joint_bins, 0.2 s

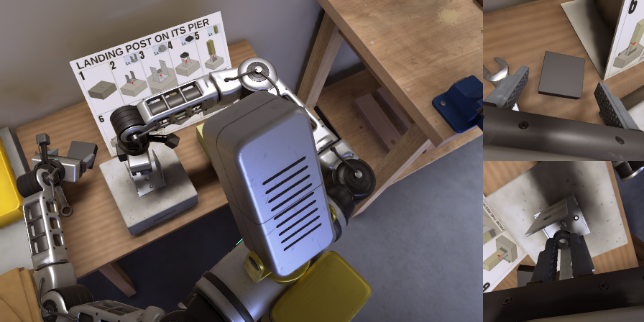R joints 96 7 -93 82 -84 90 -167, 442 29 923, -1 -1 -100, -88 48 0, 18. L joints 54 29 -48 66 -105 56 -33, 636 132 829, 44 -55 -71, -78 -62 0, 89. Torso joints 353. Base. Camera -3 219 1914, 26 -35 -90, -69 -72 7

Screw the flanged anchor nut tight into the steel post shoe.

127 128 128 128 127 127 126 0 128 128 128 128 128 128 128 206 128 128 128 128
